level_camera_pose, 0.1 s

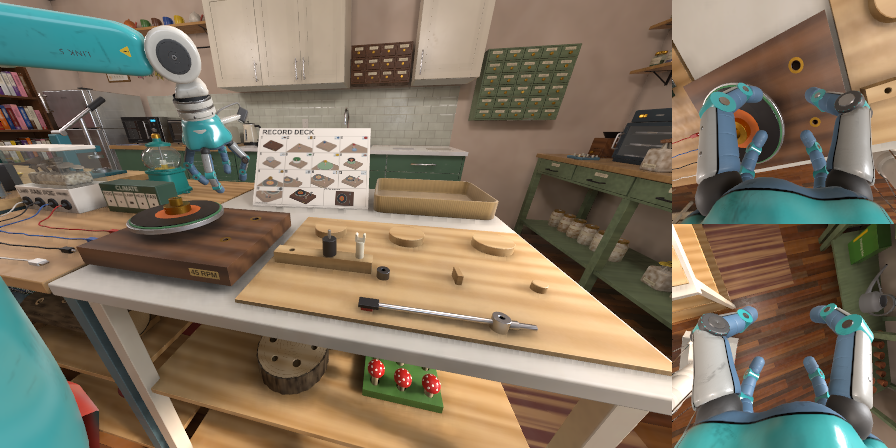R 533 -55 -67, 40 87 28, 36 13 -92, 76, tips 0 -45 123, 44 0 123, 0 44 123, -45 0 123. L -244 99 485, 1 94 33, 99 -6 16, 63, tips 0 38 123, 39 0 123, 0 -38 123, -38 0 123. Base. Head 40 23. Camera 266, 0 39 92, 100 0 0
R633486233540587528536513408076t500500500i500500500m500500500r500500500 L439525371501594533599494516063t500500500i500500500m500500500r500500500 B500500500 E500500

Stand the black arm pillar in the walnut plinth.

R633486233540587528536513408075 L452525369506590542600493500064i499500500m500499500
